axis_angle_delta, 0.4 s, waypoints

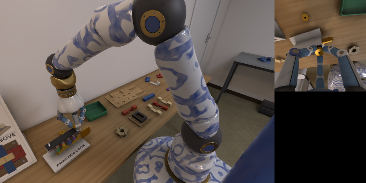R 423 257 110, -1 0 -100, -56 -83 1, 22, tips 0 -20 146, 14 8 147, -18 10 146. Base. Camera -22 335 529, 63 -56 -54, -64 -77 5

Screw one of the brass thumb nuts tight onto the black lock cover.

position: -0.1 0.2 0.2; rotation: 0.00 0.00 1.00 37.9; gripper: 2.9; thumb: 0.0 -0.4 0.0; index: 0.4 0.2 -0.1; middle: -0.3 0.3 -0.1
base: 0.0 0.0 0.0
